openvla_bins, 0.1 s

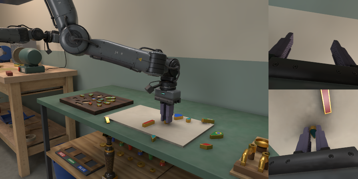R 131 118 833, -1 98 21, -64 -17 75, 17. L -419 -310 1326, 69 2 73, -71 -20 68, 94. Base. Camera 323, 1 -98 -21

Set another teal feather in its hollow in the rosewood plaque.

127 121 129 128 130 128 0 128 128 128 128 128 128 255 128 128 128
